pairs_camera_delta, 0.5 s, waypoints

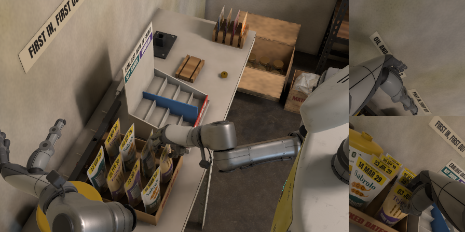R -31 113 1358, -31 48 82, -88 -47 -5, 30, tips 15 28 134, 25 73 136, 7 75 135, -11 74 132. L -274 26 805, -9 -80 59, 97 -21 -14, 104, tips 9 10 133, 25 -112 135, 7 -113 135, -11 -113 131. Base. Camera 1294, 0 -61 -79

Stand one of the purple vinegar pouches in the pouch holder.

R: position x=+2 y=+17 z=+22 rotation rx=+0.0 ry=-0.2 rz=-0.1 grip=-17 thumb thumb_x=+2 thumb_y=+7 thumb_z=+0 index index_x=+0 index_y=-12 index_z=+0 middle middle_x=+0 middle_y=-9 middle_z=+0 ring ring_x=+0 ring_y=-11 ring_z=-1 | L: position x=+0 y=+0 z=+0 | base forward=+0 left=+0 turn_left=+0.0
